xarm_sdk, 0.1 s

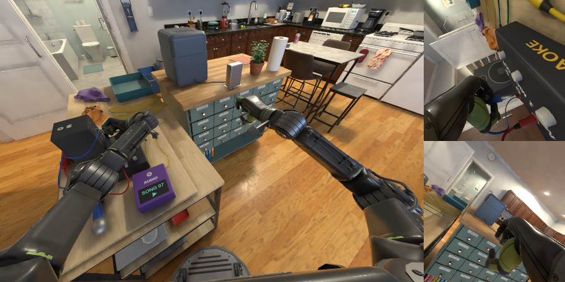R 579 -158 239, 59 24 -77, 71 29 64, 16, tips 17 25 106, 17 69 108, 6 43 74, -10 40 66, -21 39 60. L 576 427 135, -57 76 -32, -80 -60 0, 1, tips 17 -37 104, 18 -60 106, 6 -45 62, -11 -42 56, -22 -42 51. Base. Camera 104 -7 577, 70 -6 -72, -8 -100 0
right.set_servo_cartesian([579.2, -157.6, 239.2, 140.2, 0.1, 112.3])
right.set_gripper_position(140)
right.move_thumb(17.3, 25.3, 106.4)
right.move_index(16.9, 68.9, 108.0)
right.move_middle(6.4, 43.3, 73.7)
right.move_ring(-9.8, 40.1, 65.8)
right.move_little(-21.5, 38.7, 59.8)
left.set_servo_cartesian([576.2, 427.4, 134.7, -179.5, 71.5, -52.4])
left.set_gripper_position(6)
left.move_thumb(17.0, -37.1, 104.3)
left.move_index(18.2, -60.3, 106.2)
left.move_middle(6.4, -45.4, 62.4)
left.move_ring(-10.5, -42.5, 56.0)
left.move_little(-22.1, -42.1, 50.9)
base.move(0.0, 0.0, 0.0)

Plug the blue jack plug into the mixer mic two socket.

right.set_servo_cartesian([579.1, -157.7, 239.3, 140.3, 0.1, 112.3])
right.move_thumb(17.3, 25.2, 106.4)
right.move_index(17.0, 69.5, 108.4)
right.move_middle(6.5, 43.3, 73.8)
right.move_ring(-9.8, 40.1, 65.5)
right.move_little(-21.3, 38.6, 59.8)
left.set_servo_cartesian([575.4, 430.5, 132.7, -169.9, 71.6, -43.3])
left.set_gripper_position(0)
left.move_thumb(18.4, -53.1, 94.3)
left.move_index(22.2, -43.6, 95.7)
left.move_middle(6.4, -44.6, 62.9)
left.move_ring(-10.3, -42.3, 56.3)
left.move_little(-21.4, -41.3, 51.6)
